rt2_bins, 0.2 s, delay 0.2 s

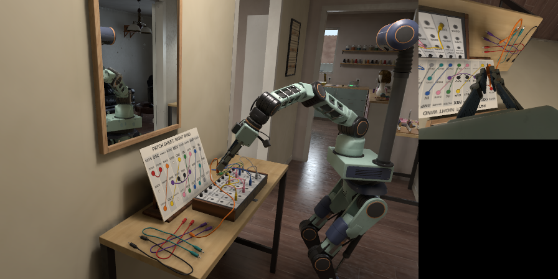R 660 467 1057, 54 2 -84, -3 100 0, 11. Base. Camera 622 1502 1450, 8 -96 -28, -99 -9 3

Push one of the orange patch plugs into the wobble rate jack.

0 126 95 109 128 127 112 255 128 128 128
